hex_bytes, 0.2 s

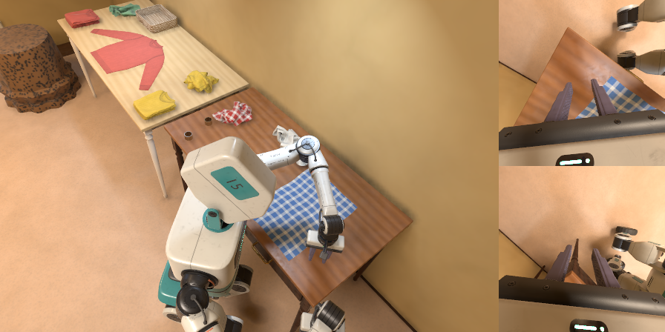R 256 1207 263, 0 100 1, -98 0 18, 44. L 307 1208 544, 0 100 0, -98 0 18, 42. Base. Camera 2118, 3 77 64, 100 -3 0

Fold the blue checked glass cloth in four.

800800800800800800A748008058008008027F2AC58008009A3
